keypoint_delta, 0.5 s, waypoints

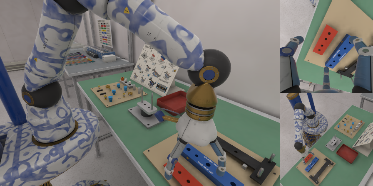R 129 332 267, 0 100 0, 83 0 55, 132, tips 0 -74 147, 64 37 147, -64 37 147. Base. Camera 1269, -1 44 90, 100 1 0

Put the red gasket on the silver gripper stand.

R502552497528500518472501478t500513500i482490500m518490500 B500500500
